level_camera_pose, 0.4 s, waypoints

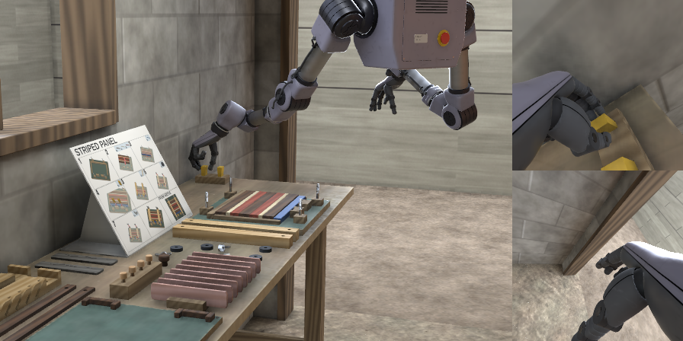R 480 360 2907, 0 100 0, -53 0 85, 96, tips 15 -12 123, 26 105 124, 5 106 125, -16 106 122, -40 102 103. L -179 542 2707, 0 100 0, 97 0 -25, 26, tips 15 -26 124, 22 -67 125, 5 -67 126, -11 -40 66, -27 -37 60. Base. Camera 597, 0 20 98, 100 -1 0
R620590977500600500447500585096t500500500i500500500m500500500r500500500l500500500 L455635927500600500597500475026t500500500i500500500m500500500r500500500l500500500 B500500500

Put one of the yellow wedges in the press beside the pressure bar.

L455636927500600500597500475021t500497500i500502500m500505500
